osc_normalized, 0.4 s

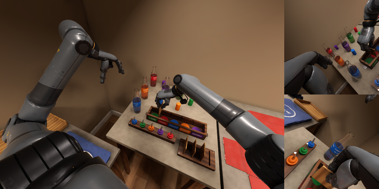R 552 245 120, -1 6 -100, -23 97 6, 0, tips 17 39 123, 24 53 125, 6 53 124, -14 43 56. L 400 456 327, 0 0 -100, -100 0 0, 96, tips 17 13 122, 29 -106 123, 6 -107 125, -13 -40 67. Base. Head 38 40. Camera 117 52 602, 60 47 -64, 61 -79 0

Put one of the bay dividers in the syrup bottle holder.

[-0.002, 0.000, -0.040, 0.000, 0.000, 0.000, 1.00, 0.000, 0.000, 0.000, 0.000, 0.000, 0.000, 0.000, 0.000, 0.000, 0.000, 0.000, 0.000, 0.000, 0.000, 0.000, 0.000, 0.000, 0.000, -1.00, 0.000, 0.000, 0.000, 0.000, 0.000, 0.000, 0.000, 0.000, 0.000, 0.000, 0.000, 0.000, 0.000, 0.000, 0.000, 0.000, 0.000]
